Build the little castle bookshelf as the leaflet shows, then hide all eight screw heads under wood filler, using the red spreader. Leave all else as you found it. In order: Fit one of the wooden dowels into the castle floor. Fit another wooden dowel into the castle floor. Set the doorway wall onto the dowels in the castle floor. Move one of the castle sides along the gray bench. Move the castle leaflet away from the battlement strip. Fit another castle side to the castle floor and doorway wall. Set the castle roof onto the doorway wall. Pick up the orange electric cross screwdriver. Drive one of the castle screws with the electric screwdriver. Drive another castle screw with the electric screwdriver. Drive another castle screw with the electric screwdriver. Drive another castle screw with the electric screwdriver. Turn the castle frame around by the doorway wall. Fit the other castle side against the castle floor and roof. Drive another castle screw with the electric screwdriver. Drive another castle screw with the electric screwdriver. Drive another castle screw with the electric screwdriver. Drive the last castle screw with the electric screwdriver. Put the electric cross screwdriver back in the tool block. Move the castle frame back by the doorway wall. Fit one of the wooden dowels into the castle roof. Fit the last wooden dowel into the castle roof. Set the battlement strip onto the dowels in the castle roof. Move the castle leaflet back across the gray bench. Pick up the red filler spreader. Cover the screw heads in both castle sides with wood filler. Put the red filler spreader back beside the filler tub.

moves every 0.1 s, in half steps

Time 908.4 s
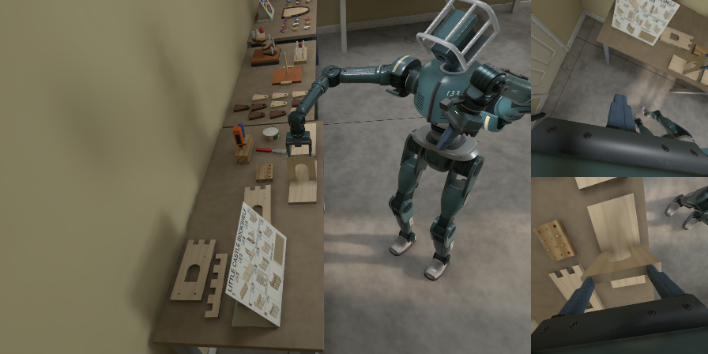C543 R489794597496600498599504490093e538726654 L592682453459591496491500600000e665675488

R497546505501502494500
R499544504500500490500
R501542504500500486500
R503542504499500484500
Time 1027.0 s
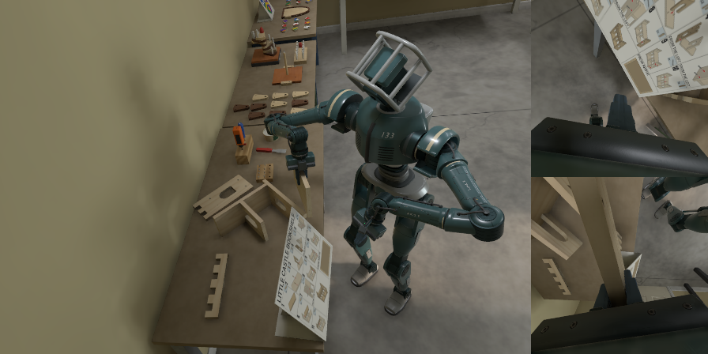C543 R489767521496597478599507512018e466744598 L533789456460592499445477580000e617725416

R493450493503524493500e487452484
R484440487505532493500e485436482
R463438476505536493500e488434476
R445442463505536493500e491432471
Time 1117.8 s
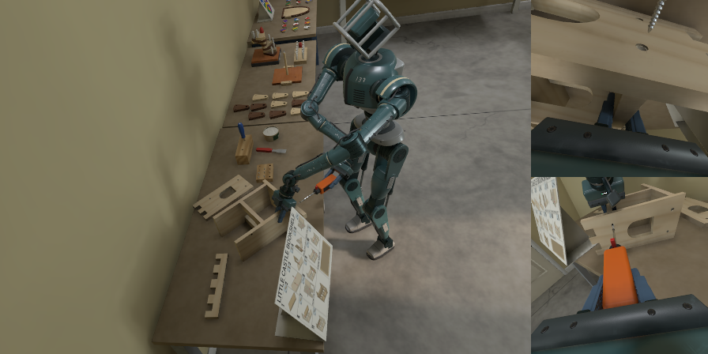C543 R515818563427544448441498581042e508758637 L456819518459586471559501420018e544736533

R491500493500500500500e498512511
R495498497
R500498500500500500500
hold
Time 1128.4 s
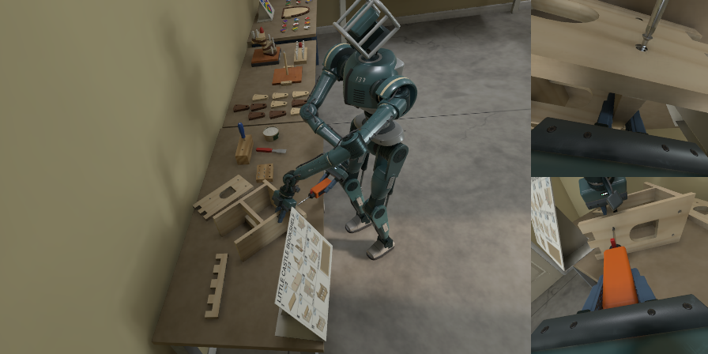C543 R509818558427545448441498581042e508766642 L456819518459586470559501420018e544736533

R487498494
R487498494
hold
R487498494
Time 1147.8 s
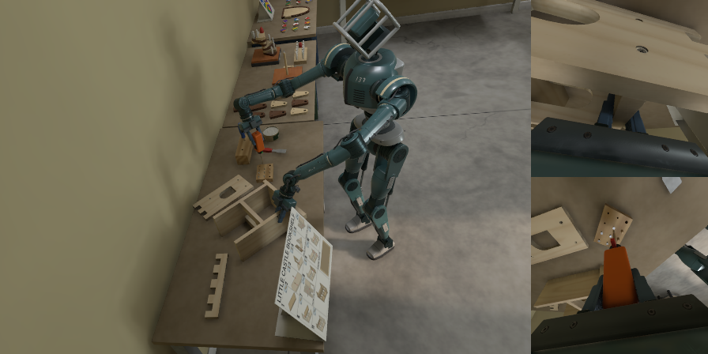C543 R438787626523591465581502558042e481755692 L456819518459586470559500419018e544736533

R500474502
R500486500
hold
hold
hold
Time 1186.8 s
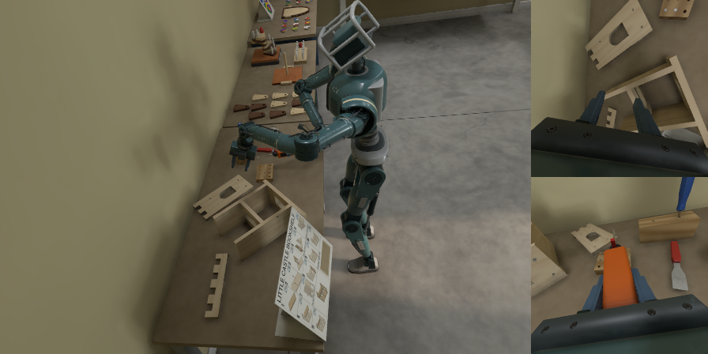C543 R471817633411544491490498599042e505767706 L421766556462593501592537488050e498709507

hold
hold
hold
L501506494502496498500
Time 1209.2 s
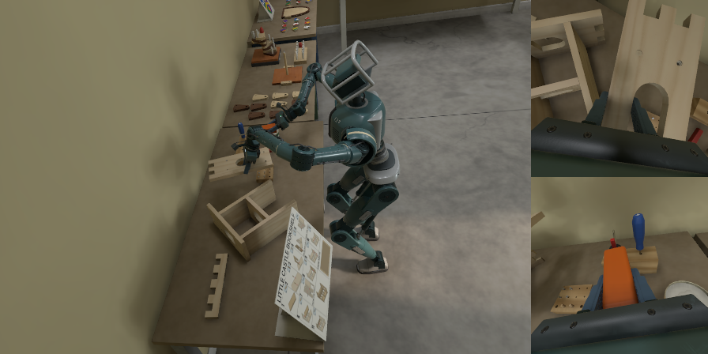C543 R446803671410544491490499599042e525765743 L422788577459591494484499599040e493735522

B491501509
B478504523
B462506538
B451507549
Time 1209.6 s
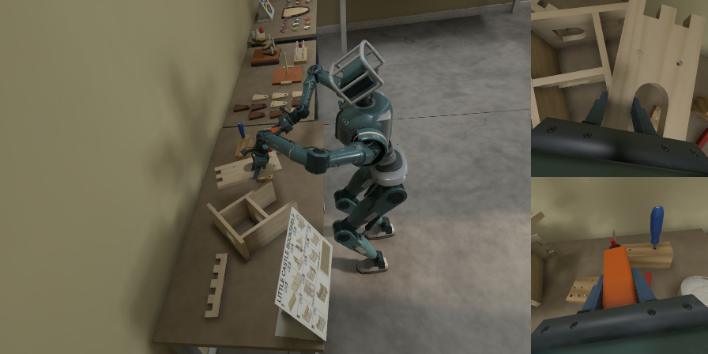C543 R453803658412544484482499598042e526765738 L436788562459591491476499597040e507735515

L504494499 B445508554
B445508555
B451507549
B462505539
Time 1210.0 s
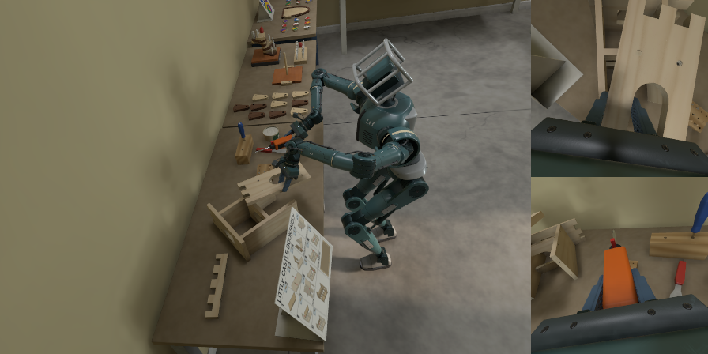C543 R470803634415543471467499594042e530765724 L469788537461591485462498592040e547735502

B476504525
hold
hold
hold
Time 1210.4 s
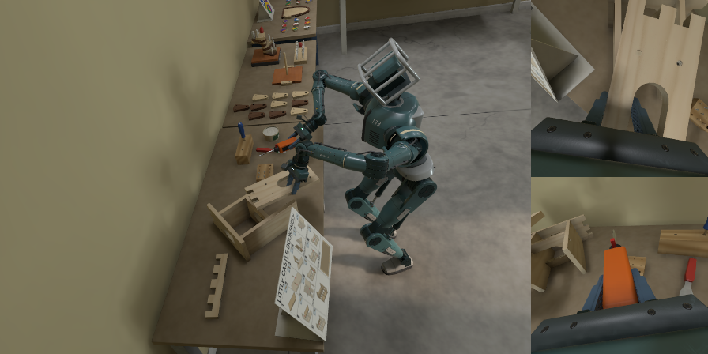C543 R473803631416544468464499593042e531765720 L474788533461591484459499591040e558735499

hold
hold
hold
hold
hold
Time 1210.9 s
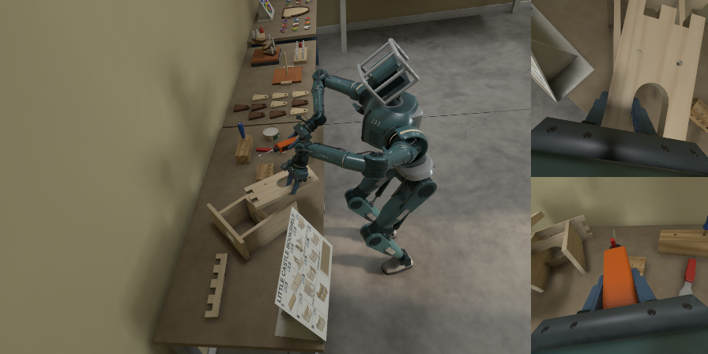C543 R473803631416544468464499593042e531765721 L474788533461591484459499591040e557735499

L503496506496506503500
L504498511489514506500
L506498523479524508500
L505496532471534509500
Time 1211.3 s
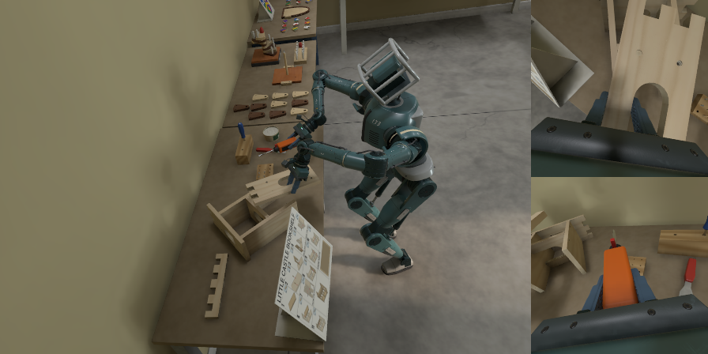C543 R473803631416544468464499593042e531765721 L475788535457588480468506595040e557734500

L506498535467540512500
L506502535466540514500
L505506532466540514500e496484515
L503506530466540512500
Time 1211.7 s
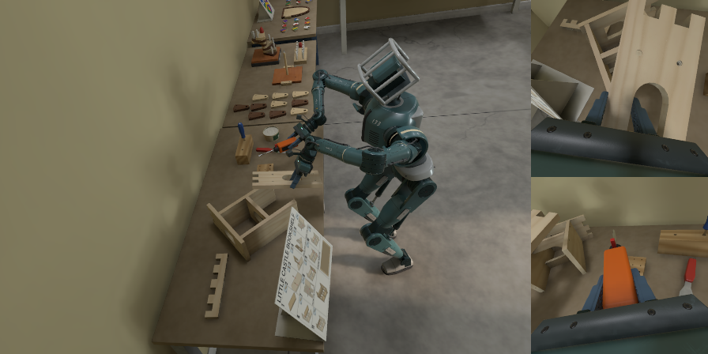C543 R473803631416544468464499593042e531765721 L476789543442577473496530595040e556731503

L503508528466540514500
L502512524464538514500
L501514520464538516500
L499514518462536517500
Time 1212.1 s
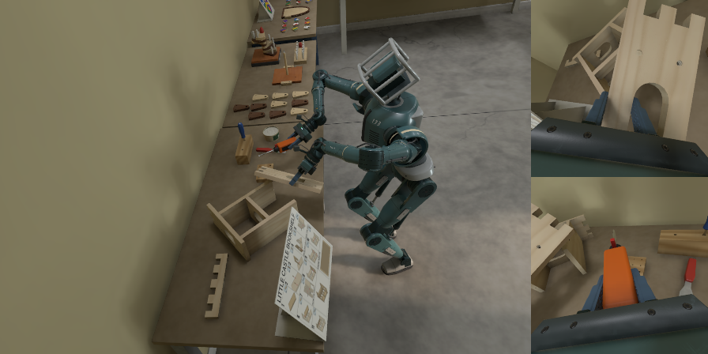C543 R473803631416544468464499593042e531765721 L476792548427563473518556581040e555730505

L498516514463534519500e486524498
L494520515461532521500e478544492
L493522517459530523500e473554495
L489522520458528525500e468562501
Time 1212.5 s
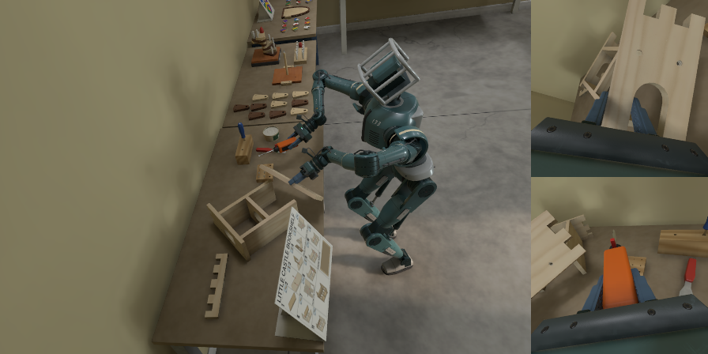C543 R473803630416544468464499593042e531765721 L475797551413543476524580555040e550738504

L486524525458524527500e463570508
L482526527456518528500e458574517
L477526534454514528500e456576528
L476524537456510528500e461576531
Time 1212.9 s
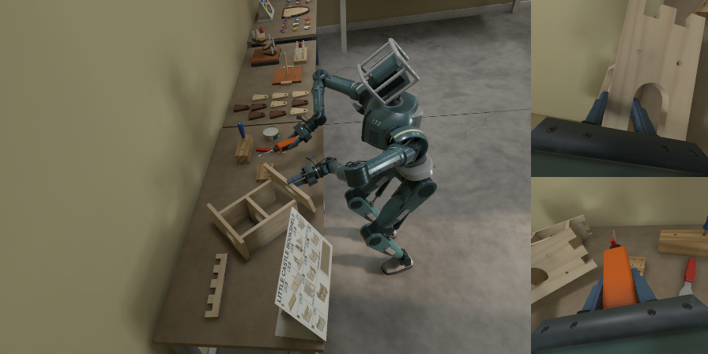C543 R473803631416544468464499593042e531765721 L471803557404518479513597522040e541753508

L481520532466508524500e471566529
L488512522475504518500e481550521
L494504511488502510500e493526507
hold
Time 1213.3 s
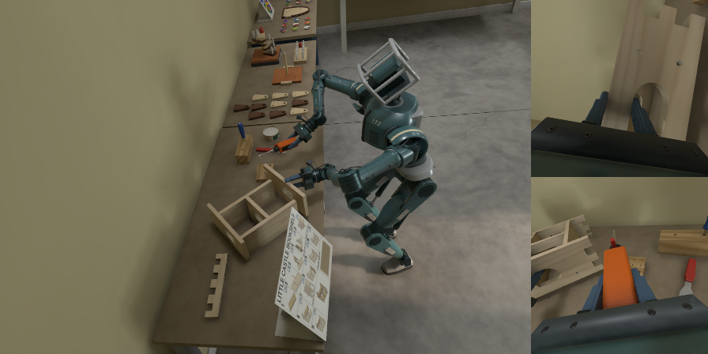C543 R473803631416544468464499593042e531765721 L468807562402501480501600501040e537764513

hold
L500496500500500502500
L500498500498500502500
hold
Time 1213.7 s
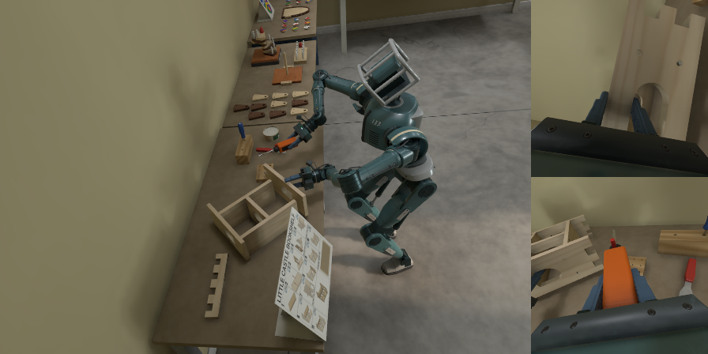C543 R473803631416544468464499593042e531765721 L468807562402500480500600501040e537764513

hold
L498502498
L495510495e503518493
L490520490e504532487
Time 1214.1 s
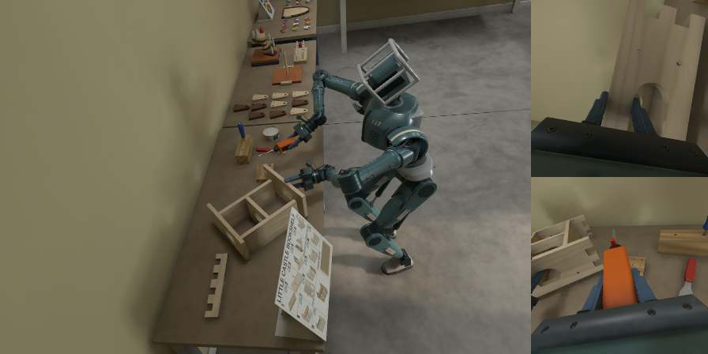C543 R473803631416544468464499593042e531765721 L467808561402500480500600501040e537766512

L485524486e507530491
L486520488
L490510491
L495508495
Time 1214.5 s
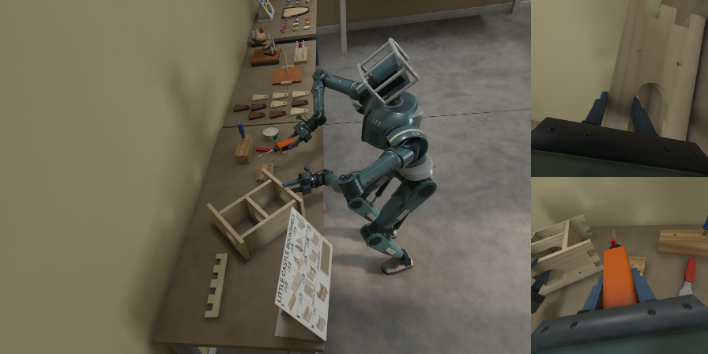C543 R473803631416544468464499593042e531765721 L464812559402500480500600501040e538770511

L495504497500500500520
hold
hold
hold
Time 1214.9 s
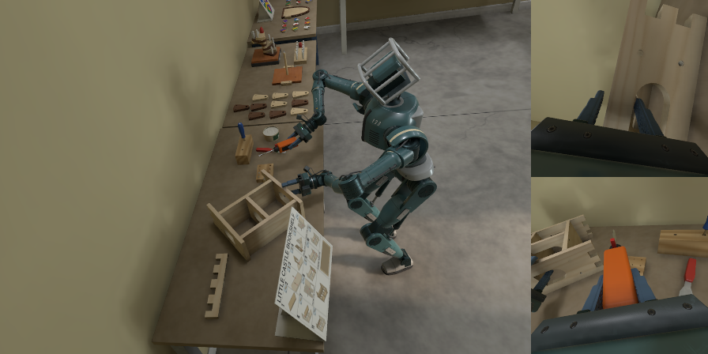C543 R473803631416544468464499593042e531765721 L464813558402500480500600501058e538771511

hold
hold
hold
hold
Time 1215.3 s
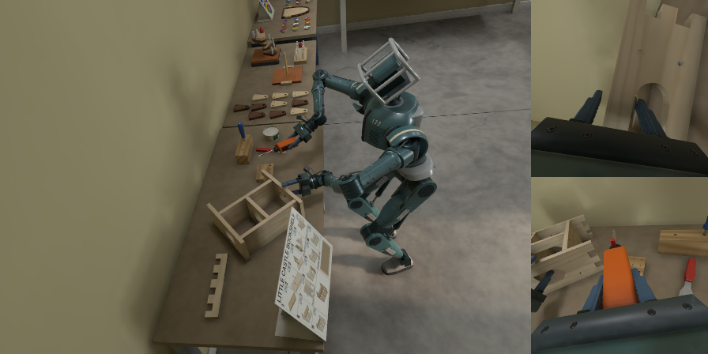C543 R473803631416544468464499593042e531765721 L464813558402500480500600501060e538771511

hold
hold
hold
L498500500
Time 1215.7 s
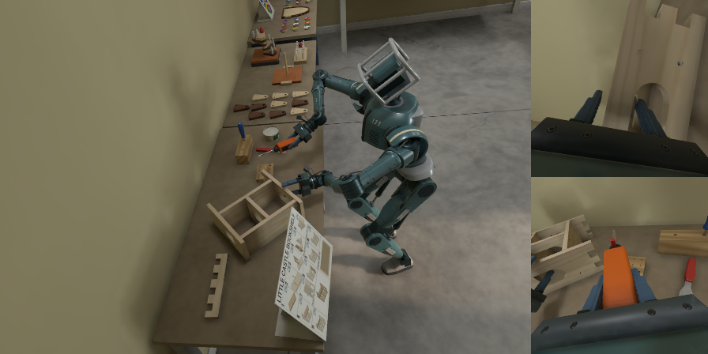C543 R473803631416544468464499593042e531765721 L464813558402500480500600501060e538771511

hold
L500500500
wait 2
L506500501
L513500504
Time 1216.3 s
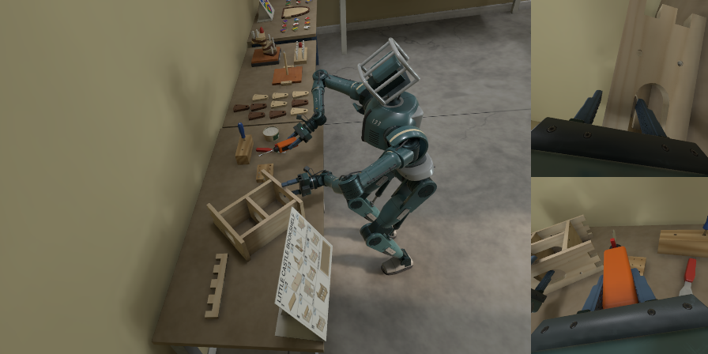C543 R473803631416544468464499593042e531765721 L464813558402500480500600501060e538771511

L522500508
L530498511
L541496513
L547494514
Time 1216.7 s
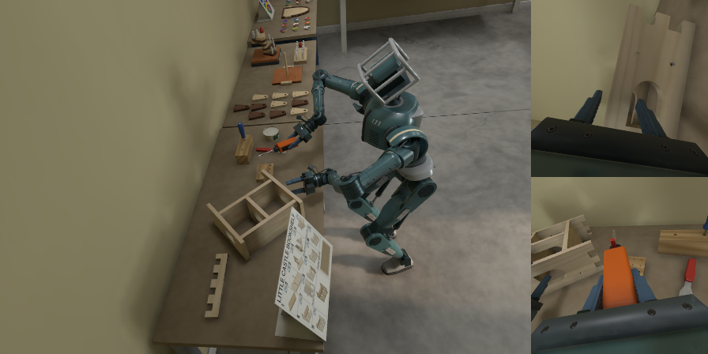C543 R473803631416544468464499593042e531765721 L470813561402500480500600501060e538772510

L547490516e507522493
L541486515
L526490508
hold
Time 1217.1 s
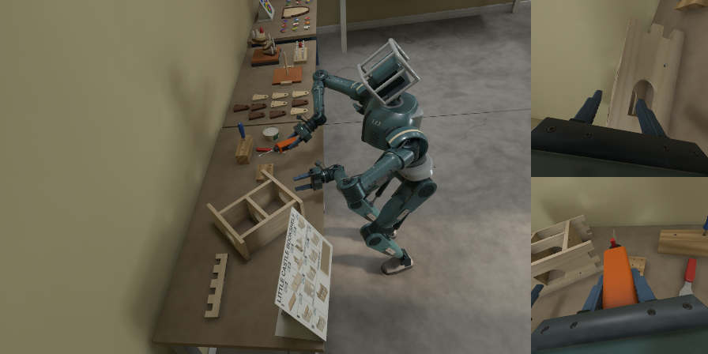C543 R473803631416543468464499593042e531765721 L478811564402500480500600501060e539774509

hold
hold
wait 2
R500490500e500490500 L500492500e500492500
R500474500e500474500 L500476500e500476500
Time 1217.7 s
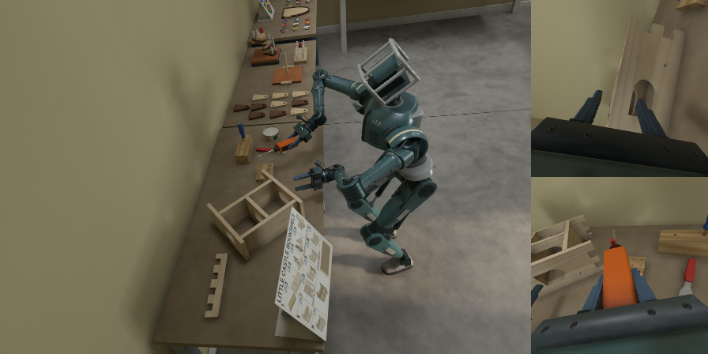C543 R473803631416544468464499593042e531764721 L478810564402500480500600500060e539774509

R502458500e500462500 L502460500e500462500
R502448500e502456502 L502448500e502452500
R500446500e502454502 L500448500e502452498
R500452500e500454500 L500454500e500456500
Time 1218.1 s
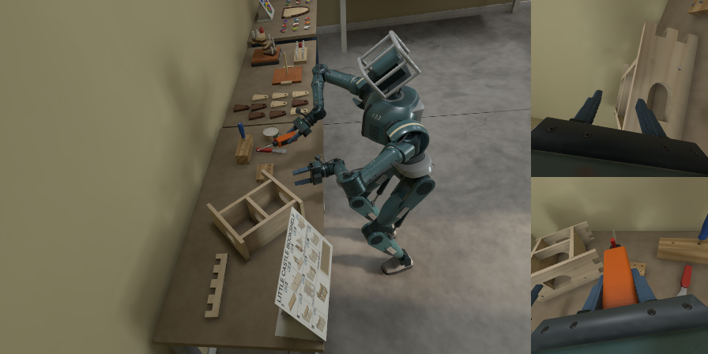C543 R473793631416544468464499593042e532755721 L479800564402500480500600501060e539764509

R500458500e500458500 L500460500e500460502
R500456500e500456500 L500456500e500456500
R500456500e500456500 L500458500e498456502
R500468500e500466500 L500470500e498466502
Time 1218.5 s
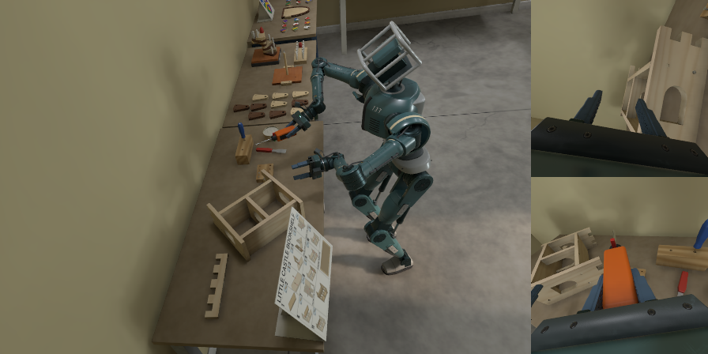C543 R473783631416543468464499593042e531746721 L479791564402500480500600501060e539755509

Re500482500 Le499482504
hold
hold
hold
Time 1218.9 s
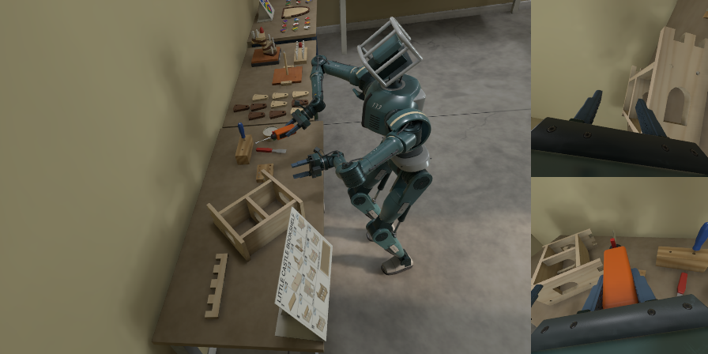C543 R473782631416544468464499593042e531743720 L478789564402500480500600500060e539753509

hold
hold
B500497503
B500491508
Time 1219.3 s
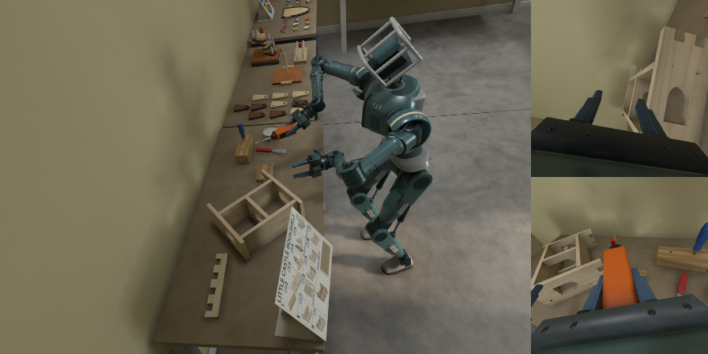C543 R473782630416544468463499593042e531743721 L479789563402500480500600501060e539753510

B500484515
B500478520
B500473525
B500469529
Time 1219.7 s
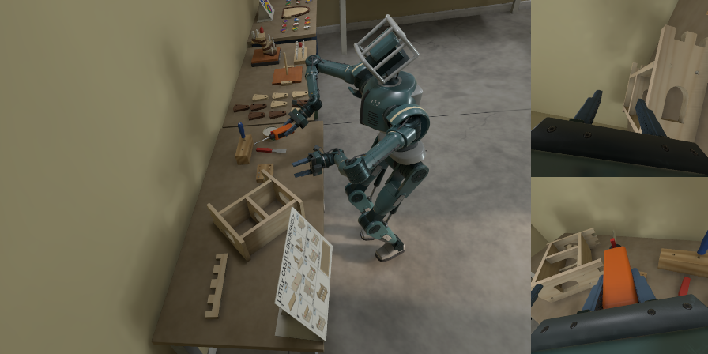C543 R470782632418544462458499591042e523743725 L480789565404500473500600501060e544753514

B499467532
B499465533
B500465533
B500466532
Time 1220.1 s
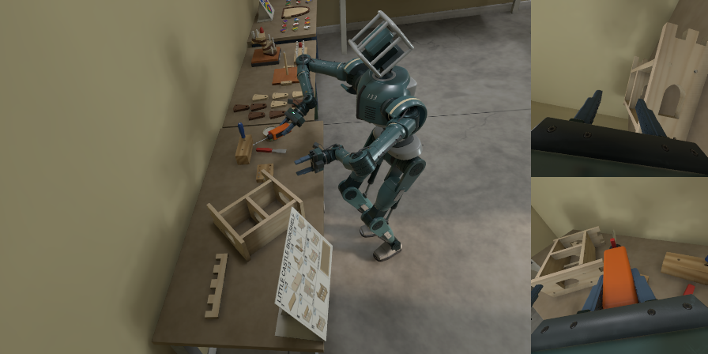C543 R467782633422543454449499586042e510743731 L483789568407500464500600500060e551753523

R500498500 B500468530
B500471528
B500476524
B500481518
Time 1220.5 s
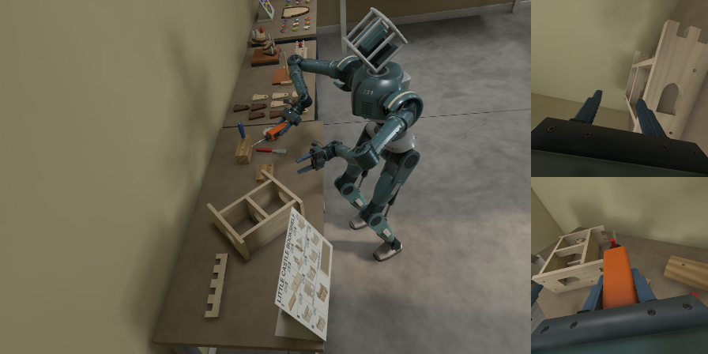C543 R463782634426544448442499582042e499743735 L485789570410500457500600500060e556753531

B500487512
B500493506
hold
hold
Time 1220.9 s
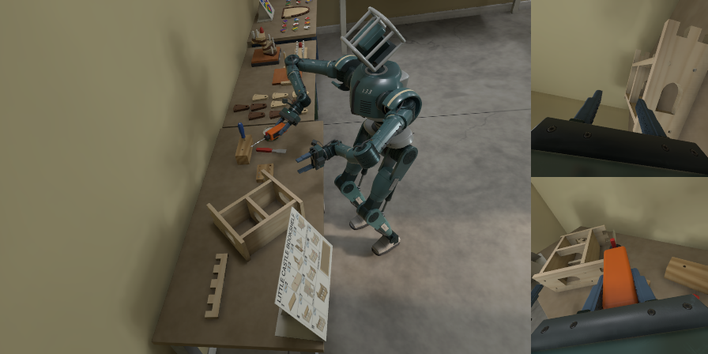C543 R463782634427544447441499581042e495743736 L485789570411500455500600501060e558753534

hold
hold
L500500500500500500485
L497498496497502496500
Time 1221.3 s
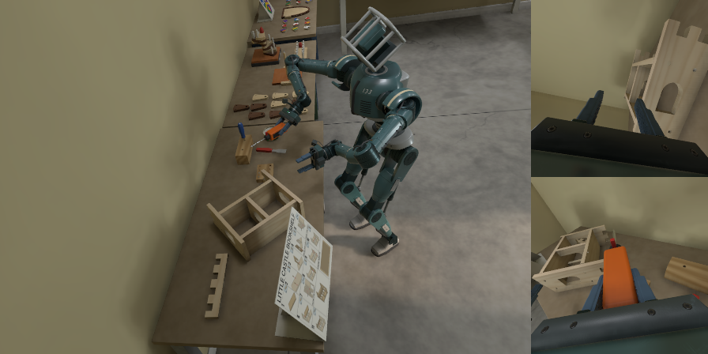C543 R463782634427544447441499581042e495743736 L485789570410500456500600500051e558753534

L494498491494504491500
L489494482491508483500
L483492474488512476500
L480492469485514472500
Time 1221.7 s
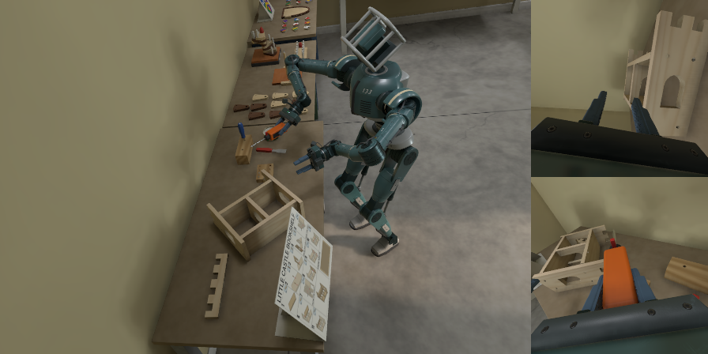C543 R463782634427544447441499581042e495743736 L482788566408510461514599492045e561747530

L480494469483514470500
L480494469482514468500
L480496469482516468500e541464477
L482496467483516470500e537470481
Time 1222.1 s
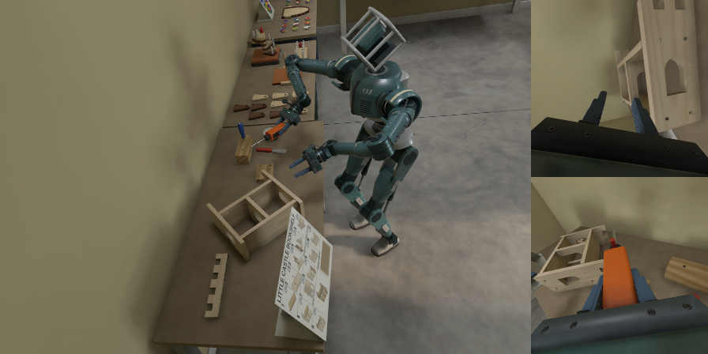C543 R463782634427544447441499581042e495743736 L478787559409527469534591477045e569737526

L482498465485514470500e530474487
L482500467485514470500e523478492
L482504468482516468500e516474497
L482506467482516468500e509468503
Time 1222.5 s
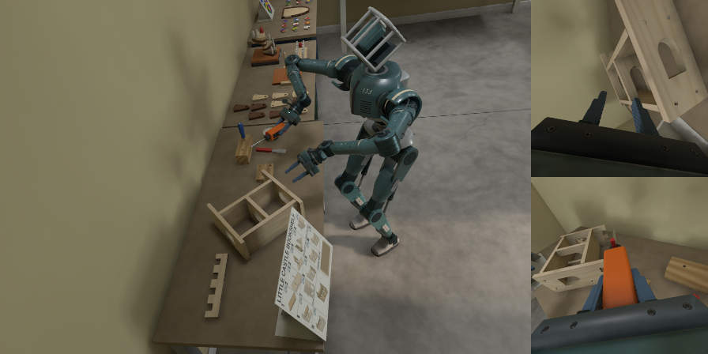C543 R463782634427544447441499581042e495743736 L474787552413543475550578462045e574732524

L484506466483514470500e503472506
L484508466483514470500e499478506
L484512468482516468500e493480509
L484514466482516468500e488482512
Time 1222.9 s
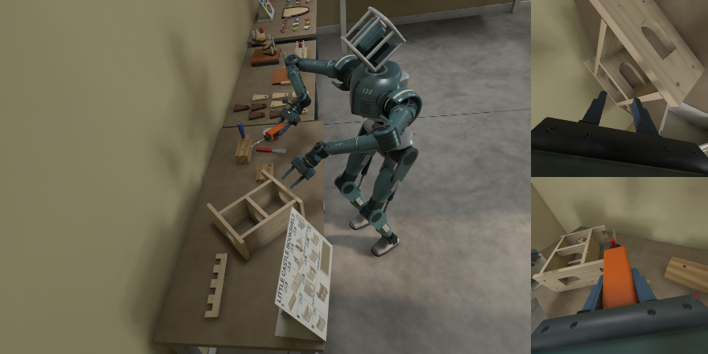C543 R463782634427544447441499581042e495743736 L470789545422559478560560448045e574726525

L484514466482514468500e482484515
L486514466483514470500e478490516
L486516464483516470500e476498514
L486520464483516470500e476508512
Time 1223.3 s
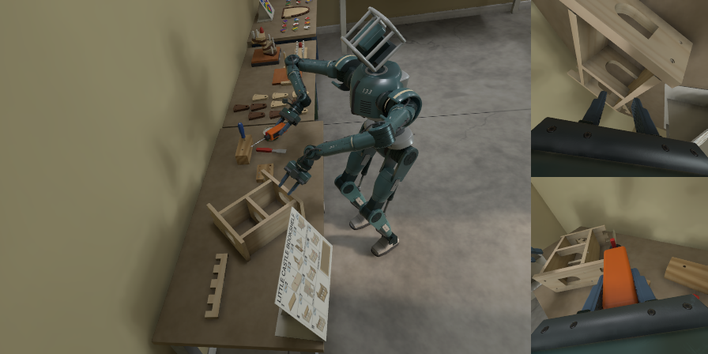C543 R463782634427543447441499581042e495743736 L467792537434572478565539434045e570724528

L486522466482514468500e470518513
L486522466482514468500e470526513
L486520466483516470500e468526516
L488522464483516470500e465524520
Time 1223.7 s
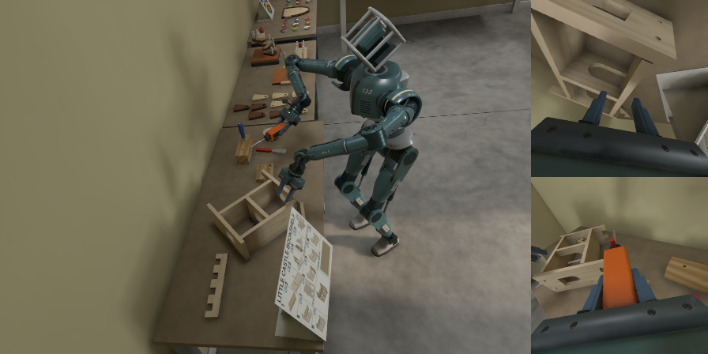C543 R463782634427544447441499581042e495743736 L464797530449582475563516424045e563729531

L488520466485514472500
L490516477488510480500
L494508487492506489500
L499502494495504495500
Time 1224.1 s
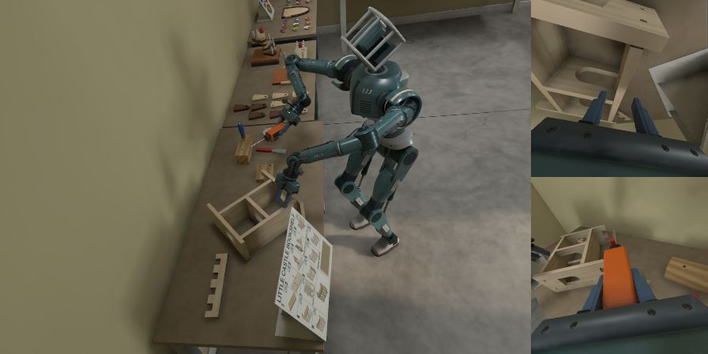C543 R463782634427544447441499581042e495743736 L462800525458586471559502420045e557732536

hold
L500500498500500500500
L500500498
L500504500
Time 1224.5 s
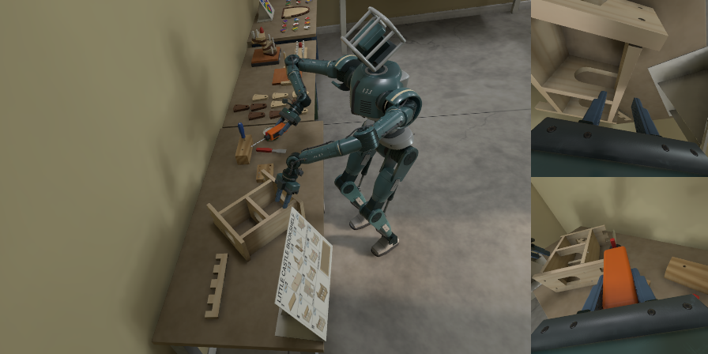C543 R463782634427544447441499581042e495743736 L462800525459586471559501419045e557733536

L502520500
L502538498
L500554498
L500562498500498500500
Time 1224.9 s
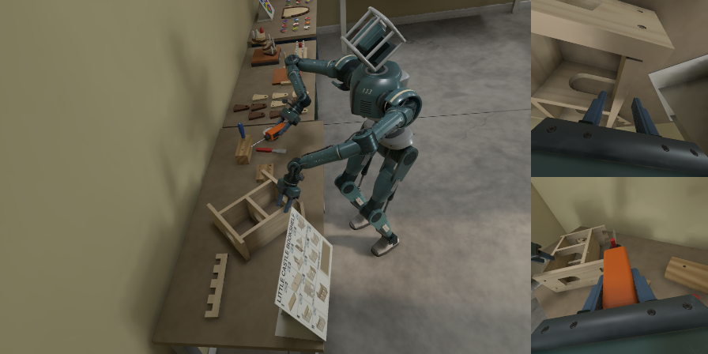C543 R463782634427544447441499581042e495743736 L462809524459587471559501419045e556737536

L500558500e487528508
L500548500e489522508
L500532500e495514505
L500518500
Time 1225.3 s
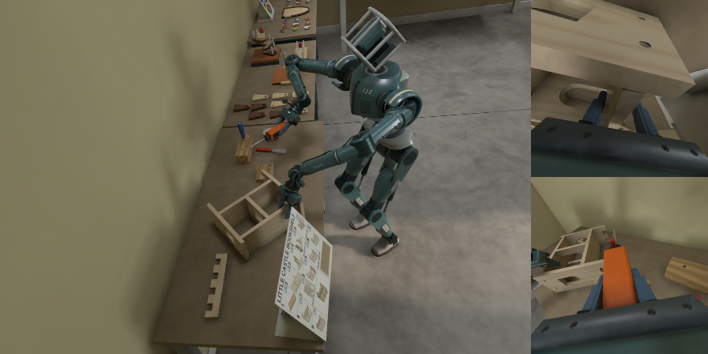C543 R463782634427543447441499581042e495743736 L462818524459587471560501420045e554742537

L500508502
hold
hold
L500498498500500500460
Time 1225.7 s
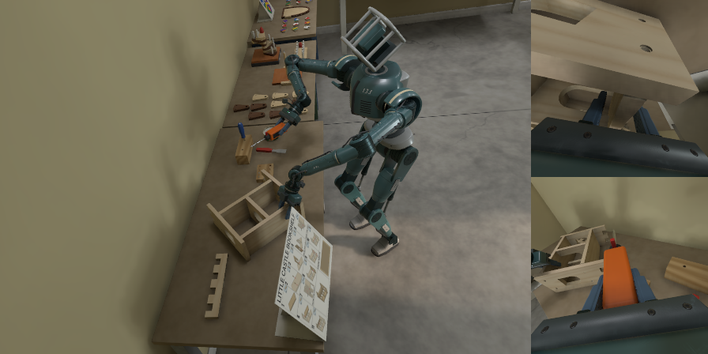C543 R463782634427544447441499581042e495743736 L462819524459587471560501420045e553742537

L500500500500500500460
L500500500500500500460
hold
hold
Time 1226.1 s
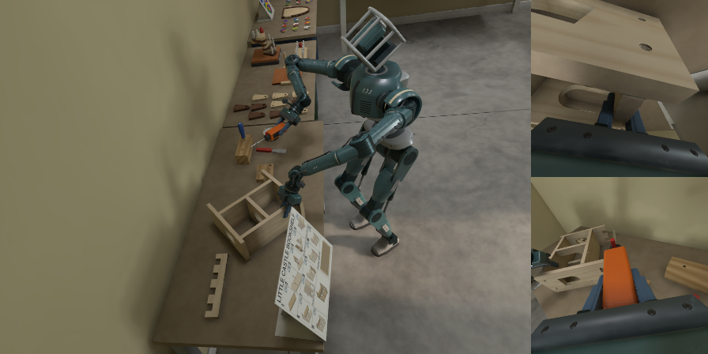C543 R463782634427544447441499581042e495743736 L462819524459587471560501420018e553742537

hold
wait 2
R496500499497506494500
R489500498494512487500 L502500500
R481502495490522477500
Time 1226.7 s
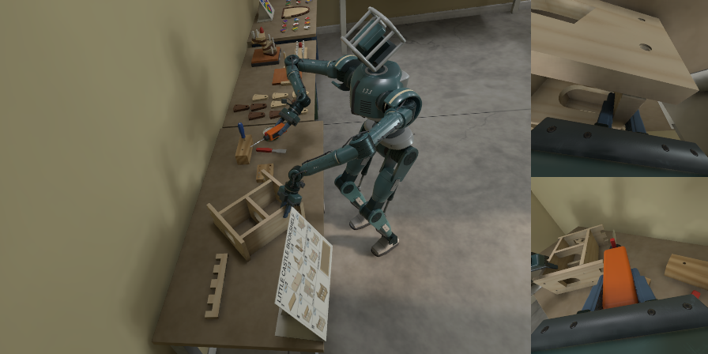C543 R462782633427546449445503583042e494743734 L462819524459587471560501420018e553742537

R475502494486528468500 L504500499
R474504492486532464500 L506500499
R472502493486534464500 L508500499
R474502490486534464500
